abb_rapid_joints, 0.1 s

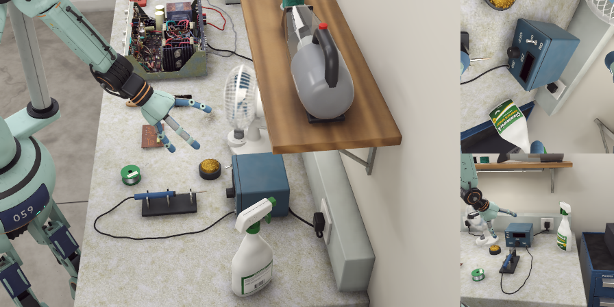R joints -52 15 134 49 -25 -34, 352 362 209, 61 36 -70, 61 35 71, 142, tips 0 -82 147, 71 41 147, -71 41 147. Torso joints 289. Camera 1141 -389 1138, -48 55 -68, 77 64 -2
MoveAbsJ [-51.9,14.8,133.8,48.9,-25.3,-34.5], vmax, fine, tool0;
g_MoveTo 142.1;
Set_thumb [0.0,-82.0,146.7];
Set_index [71.3,41.1,146.7];
Set_middle [-71.4,40.9,146.6];
Set_torso [288.9];

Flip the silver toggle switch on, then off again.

Stop;
